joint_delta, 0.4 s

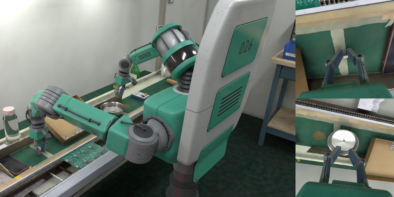R joints 120 23 37 78 -58 -52 35, 653 -271 145, 21 1 -98, -2 100 0, 24. L joints 103 15 33 59 -45 -56 32, 654 270 12, 0 1 -100, -16 99 1, 13. Torso joints 252. Base. Camera -516 961 908, 56 -72 -42, -77 -63 6

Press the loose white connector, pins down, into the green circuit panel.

R499499500499500500500500 L520514529512550339460496 T501
